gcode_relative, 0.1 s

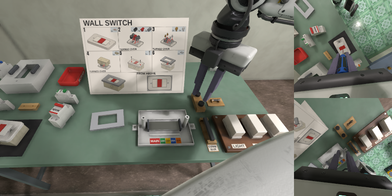R 340 -311 147, 0 0 -100, -95 -33 0, 26. L 556 320 168, 0 0 -100, -66 75 0, 25. Base. Head -25 48. Camera 142 -33 457, 61 -28 -74, -42 -91 0

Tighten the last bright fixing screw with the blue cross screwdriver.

T2 G91 G1 X2.5 Y4.6 Z0.8 A0.0 B0.0 C11.0 S0.0
